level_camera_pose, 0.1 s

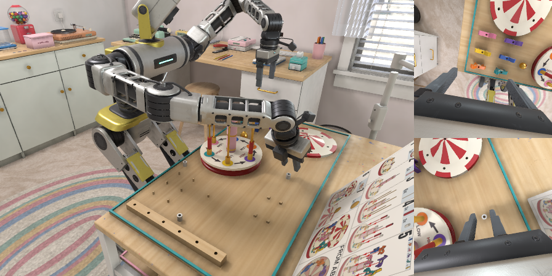R 245 466 664, 32 89 32, 71 0 -70, 30. L 231 342 1063, 0 100 0, -56 0 -83, 110. Base. Camera 527, 0 50 87, 100 0 0
R561616416532589532571500430030 L558585516500600500444500417110 B500500500

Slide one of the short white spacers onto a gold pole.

R561620416
